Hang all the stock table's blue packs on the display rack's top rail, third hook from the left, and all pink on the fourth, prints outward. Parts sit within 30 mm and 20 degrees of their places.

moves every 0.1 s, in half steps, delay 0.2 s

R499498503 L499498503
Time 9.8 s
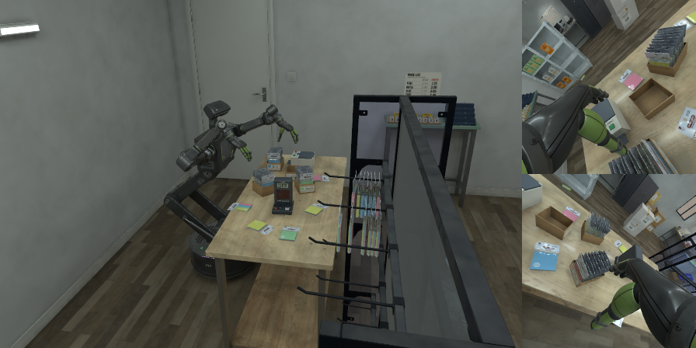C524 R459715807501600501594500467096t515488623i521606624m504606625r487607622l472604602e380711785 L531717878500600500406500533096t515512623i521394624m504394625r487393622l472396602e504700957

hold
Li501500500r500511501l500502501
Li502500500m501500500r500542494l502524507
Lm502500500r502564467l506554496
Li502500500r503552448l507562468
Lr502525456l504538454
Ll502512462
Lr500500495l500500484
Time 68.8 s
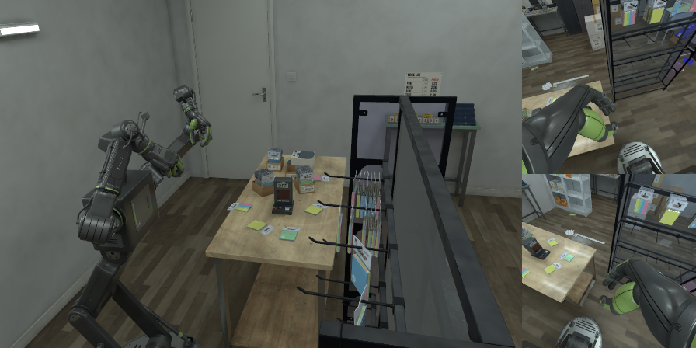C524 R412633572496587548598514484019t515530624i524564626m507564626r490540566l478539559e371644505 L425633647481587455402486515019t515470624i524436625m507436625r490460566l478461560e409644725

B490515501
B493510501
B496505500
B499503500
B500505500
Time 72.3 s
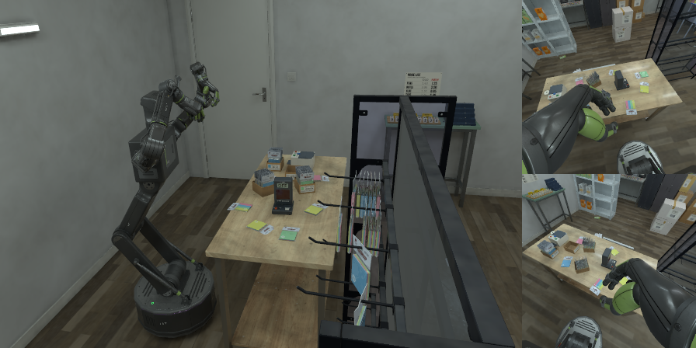C524 R410633739493587548598514489019t515530624i524564626m507564626r490540566l478539559e373644670 L418633814483587454401486510019t515470624i524436625m507436625r490460566l478461560e399644891

B496527501
B496521501
B498516501
B499511501
B499506500
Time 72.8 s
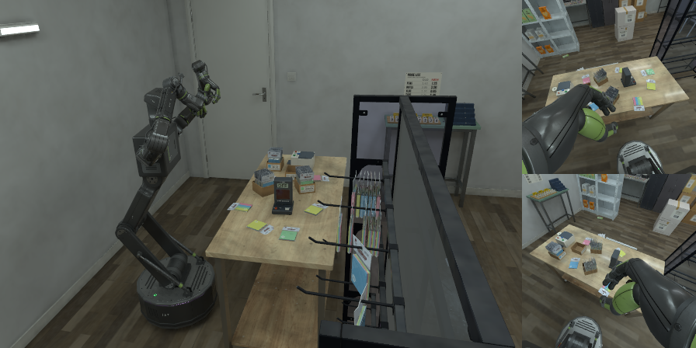C524 R410633755493587548598514489019t515530624i524564626m507564626r490540566l478539559e373644684 L418633829483587454401486510019t515470624i524436625m507436625r490460566l478461560e398644905

hold
hold
hold
hold
hold
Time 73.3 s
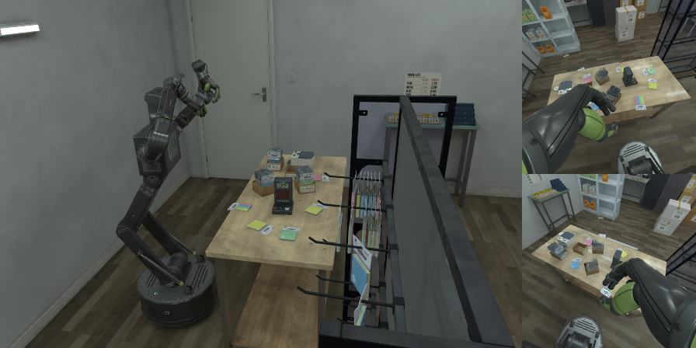C524 R410633756493587548598514490019t515530624i524564626m507564626r490540566l478539559e373644685 L417633831483588455401486510019t515470624i524436625m507436625r490460566l478461560e398644907

R500500504 L500500502
R513506509500506502500 L516506502498492502500e494500505
R532514515499512506500 L537514504496482504500e489500509
R555524527499518510500 L561522506495474507500e497506506
R570532535499524512500 L579530508495466507500e508512501
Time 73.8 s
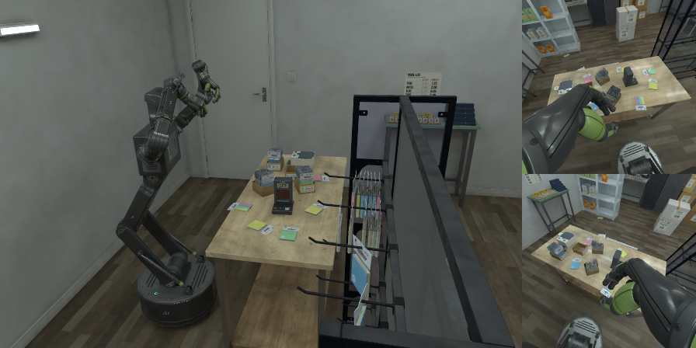C524 R412634757493587549598515486019t515530624i524564626m507564626r490540566l478539559e375644687 L420634831484587453401485505019t515470624i524436625m507436625r490460566l478461560e396644908

R581542542499530512500 L594542515495458509500e514518501
R585550546497532510500 L601550520495456509500e516520500
R583558548495532509500 L597558524495454507500e516522500
R579562548495532507500 L591560527496454504500e514522501
R574568551494532505500 L587564529500456502500
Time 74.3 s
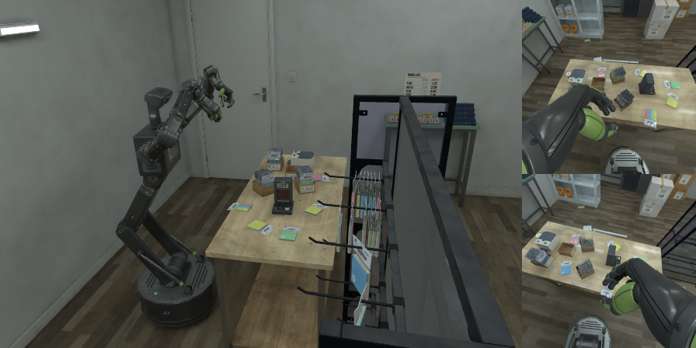C524 R433646768495588548589525463019t515530624i524564626m507564626r490540566l478539559e387641698 L445645834495583445407476473019t515470624i524436625m507436625r490460566l478461560e400649908

R569570549494530503500 L586568531500456502500
R567574549494530499500 L582572536502456502500
R564578552494530497500 L578574538504456500500
R556580555493528495500 L571576541506458497500
R550584555491526493500e539514570 L565580546508460497500e514522497
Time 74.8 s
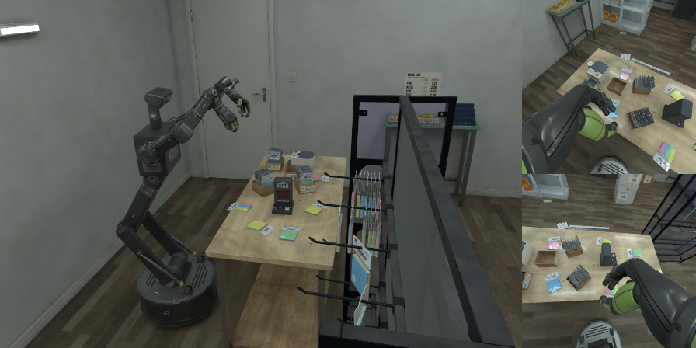C524 R454666781506590543574525437019t515530624i524564626m507564626r490540566l478539559e400643714 L470664844515583447427473438019t515470624i524436625m507436625r490460566l478461560e405655907

R542584558493524491500e538516575 L557582548510460495500e514522497
R536584561493522487500e536524579 L551584551511462493500e516526494
R531586565494522482500e535530583 L548588553513462491500e519538494
R525586568494520481500e531536587 L546588556515464490500
R517584573496516478500e529548588 L540588556515466488500
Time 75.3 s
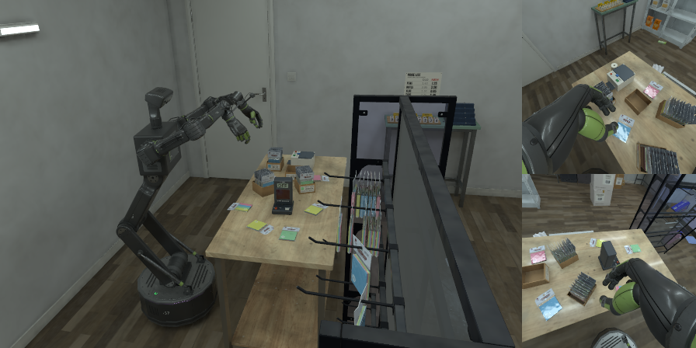C524 R468689797522592533559514420019t515530624i524564626m507564626r490540566l478539559e410648734 L489687858535586463454482413019t515470624i524436625m507436625r490460566l478461560e408663906

R510584573498514476500e531576583 L532590557517468488500
R504586560500510478500e531602565 L524590554517474488500
R504588540500506482500e525612544 L517588547513482491500
R507580509501504490500e516602516 L510580535508490495500
R507570487e510586495 L503570526
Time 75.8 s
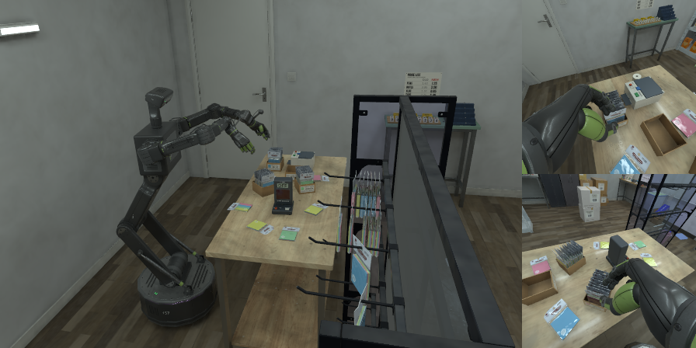C524 R473713815543586526549501413019t515530624i524564626m507564626r490540566l478539559e418669753 L499713875551585487479498402019t515470624i524436625m507436625r490460566l478461560e412673906

R506552479e505558485 L500554518e497528506
R504536483e501538490 L499536512e498516502
R501520490e500524496 L497520506e498516502
L496498502
hold
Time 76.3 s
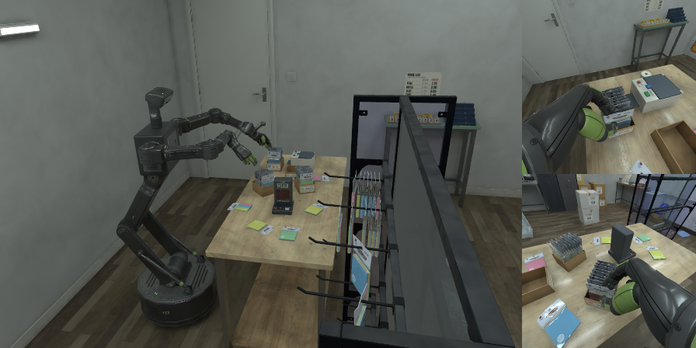C524 R476729813546585525548500412019t515530624i524564626m507564626r490540566l478539559e419684750 L501729881552585491482500402019t515470624i524436625m507436625r490460566l478461560e411679907

hold
hold
hold
L498496496
R498496496 L497494494
hold
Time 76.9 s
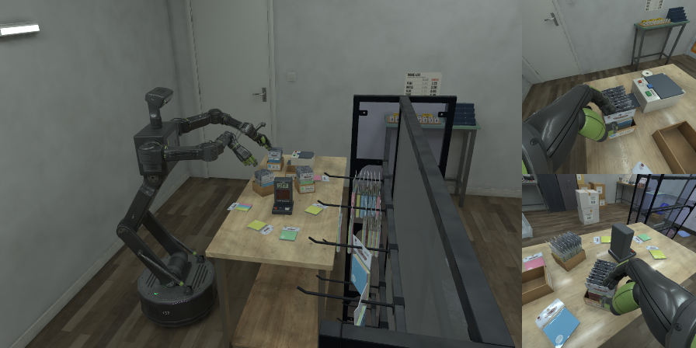C524 R476729813546585525548500412019t515530624i524564626m507564626r490540566l478539559e419684750 L501729881552585491482500402019t515470624i524436625m507436625r490460566l478461560e411679907

hold
hold
R501506488500496500500 L499506506500506498500
R504516479500492498500e499524474 L499516512500510498500
R506524481e498540478 L499522512500508500500
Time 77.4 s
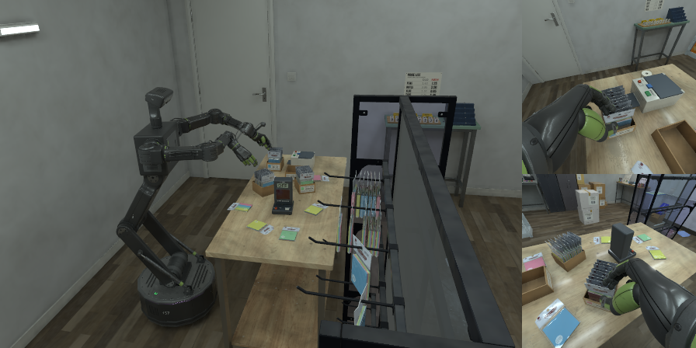C524 R476729813546585526549500413019t515530624i524564626m507564626r490540566l478539559e419684749 L501729881552585490481500402019t515470624i524436625m507436625r490460566l478461560e411679908

R505526487 L501522508
R503526488 L499526510
R503524490 L499524510
R501526490 L499524508
R501524490 L501524506
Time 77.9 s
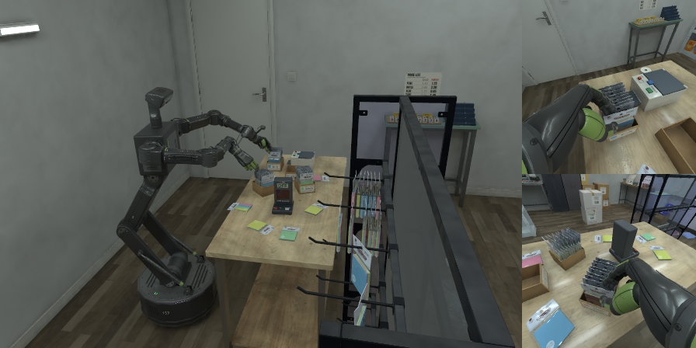C524 R478736809546585527551500414019t515530624i524564626m507564626r490540566l478539559e419691745 L501736885552585488477500403019t515470624i524436625m507436625r490460566l478461560e409682909

R501520492 L500518504
R501516492 L498514502
hold
L498498500
hold
